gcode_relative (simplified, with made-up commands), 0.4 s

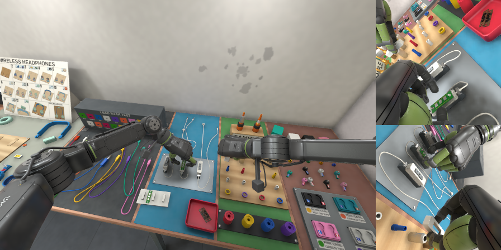R 498 -158 89, 47 -16 -87, 33 94 1, 6, tips 15 31 124, 16 60 125, 7 45 62, -10 43 56, -22 41 50. L 496 12 27, 3 -8 -100, 27 96 -7, 14, tips 18 -26 107, 18 -67 108, 6 -44 67, -10 -41 59, -22 -41 54. Base. Camera 120 -1 585, 74 -1 -67, -1 -100 0

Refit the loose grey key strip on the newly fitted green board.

T1 G91 G1 X0.0 Y0.0 Z0.0 A0.0 B0.0 C0.0 S0.0
T2 G91 G1 X6.0 Y28.9 Z18.6 A1.6 B0.5 C1.9 S14.6
T2 M100 (thumb) -1.0 -0.9 -0.4
T2 M100 (index) -0.3 0.6 -1.0
T2 M100 (middle) 0.0 0.0 4.6
T2 M100 (ring) -0.7 -0.6 4.4
T2 M100 (little) -0.5 0.0 1.9
